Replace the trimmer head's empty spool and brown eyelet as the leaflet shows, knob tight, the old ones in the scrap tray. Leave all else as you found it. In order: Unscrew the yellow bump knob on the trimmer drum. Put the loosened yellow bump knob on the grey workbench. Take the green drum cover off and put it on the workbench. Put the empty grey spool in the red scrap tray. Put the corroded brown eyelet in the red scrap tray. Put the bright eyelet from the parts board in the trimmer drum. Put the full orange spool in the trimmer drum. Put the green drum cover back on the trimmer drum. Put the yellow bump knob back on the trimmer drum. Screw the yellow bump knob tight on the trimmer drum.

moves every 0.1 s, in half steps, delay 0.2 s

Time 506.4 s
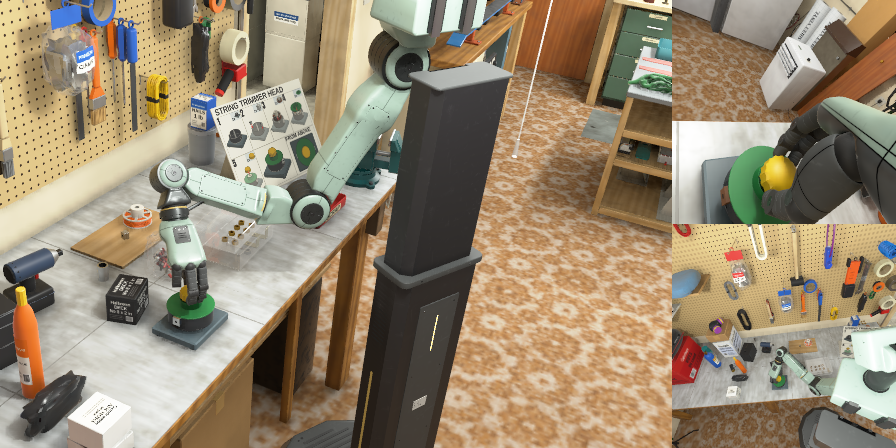C530 R442754602501600500540500408040t520526649i531584650m508585649r487552567e503720653

Rt500502500i500499500m500499500
Rt500499500i500499500m500500501
R499498498499502503500i500501500m500501500
R499498498499510503500t500499500
R498500501500536500500i500501500m500501500
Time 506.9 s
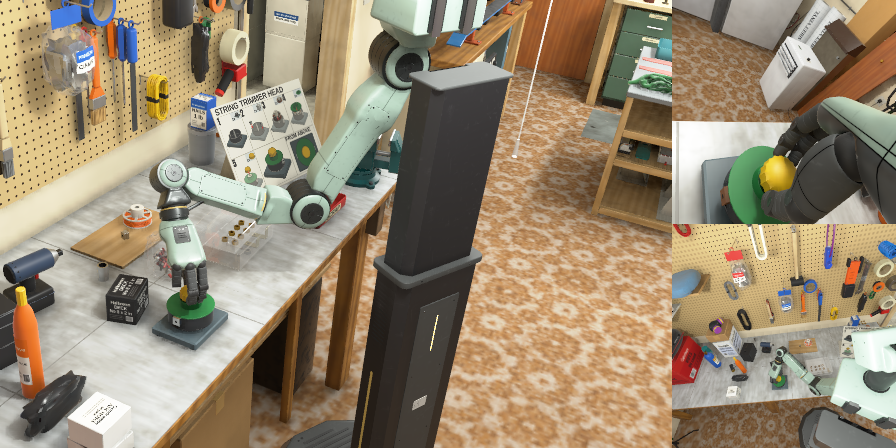C530 R441754601501600500539500408042t521524649i531585650m508586650r487552567e503720652

R500500500500562500500t499498500i500503500m500503500
R503500501500574500500t499496500i499507500m500504500r500499504
R503500501500578500500i499507500m500504500r500498506
R503500501500578500500t499499500i500503500r500499506
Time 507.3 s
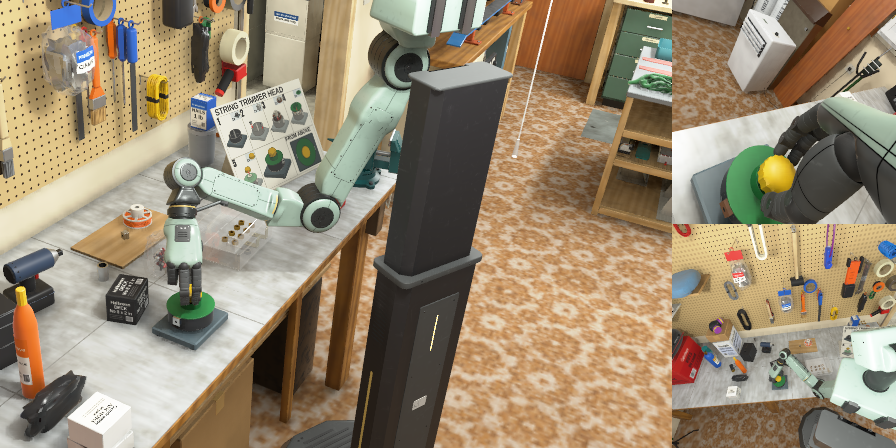C530 R441754601500600500507500400047t520522649i531588650m508588650r487552567e509724655

R500500500501576502500r500499507
R500500500501574502500i500499500r500499506
R502502499501574502500r500499505
R502500499501570502500
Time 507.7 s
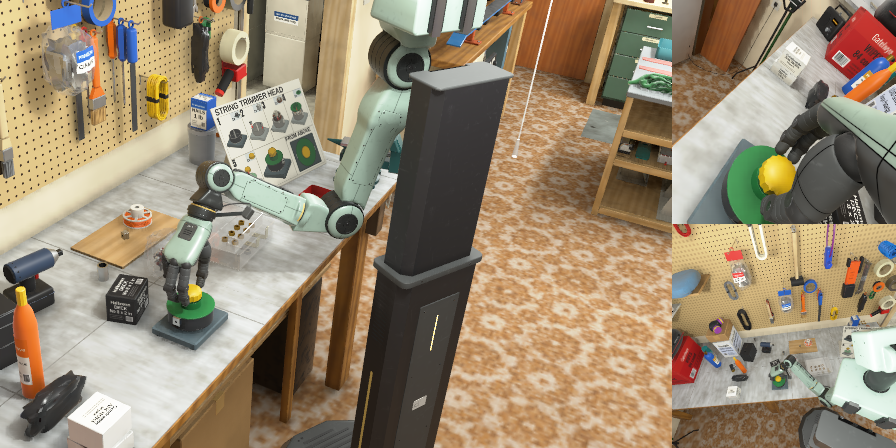C530 R441754601501600501450501413053t519520649i531592650m508591650r487549576e524729658

R500500500501568502500
R500502500501568502500
R502500499501566502500
R502500499501566502500
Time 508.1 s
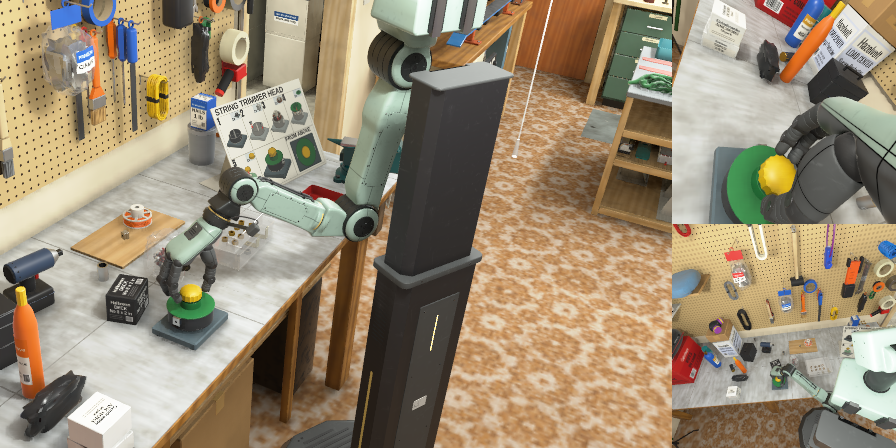C530 R441754601501600500412501452052t519520649i531592650m508591650r487549579e533731659

R500502500502568499500
R499502498502570499500
R499500498502572499500
R502500499502574499500
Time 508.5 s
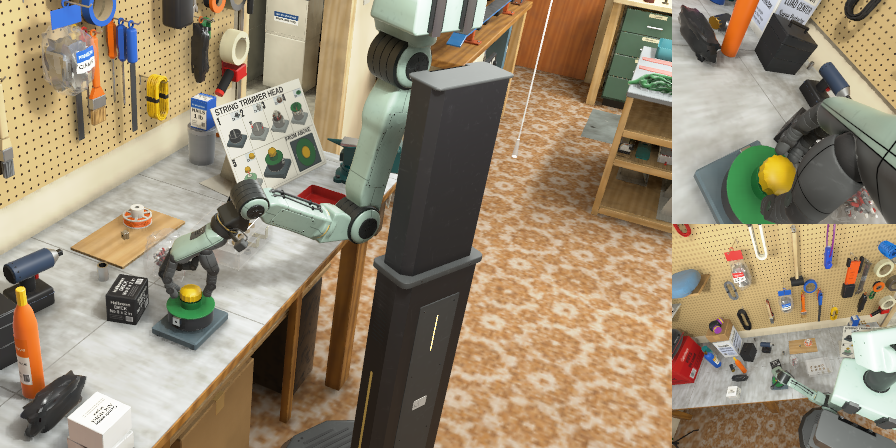C530 R441754602500600499400500502052t519520649i531592650m508591650r487549579e534730656

R500500500502576499500
R499500498502570499500t500503500i500497500m500498500
R501500497504544499500t500506500i500494500m500495500
R502500499504516499500
